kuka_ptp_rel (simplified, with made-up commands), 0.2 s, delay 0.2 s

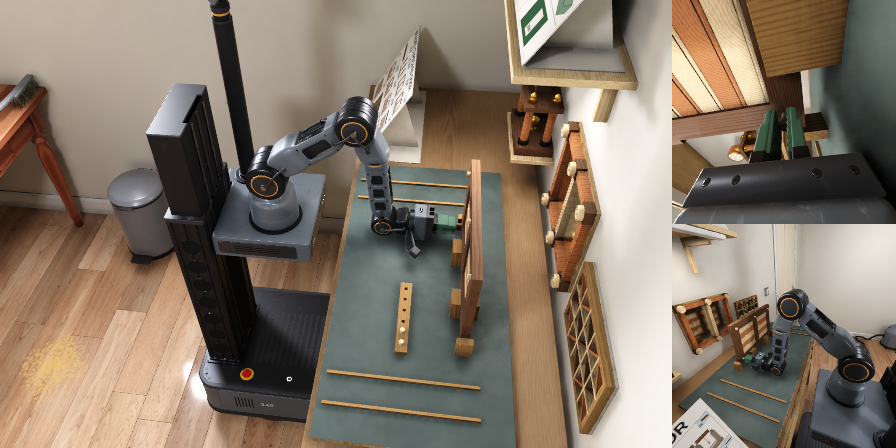R joints 2 45 129 -2 -83 90, 567 -14 71, 100 0 -1, -1 0 -100, 11. Torso joints 502. Base. Camera 459 -1241 1322, -12 69 -72, 99 14 -3

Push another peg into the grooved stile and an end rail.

PTP_REL {A1 -0.01, A2 0.22, A3 -0.82, A4 0.01, A5 0.60, A6 0.02}
GRIP(6.1)
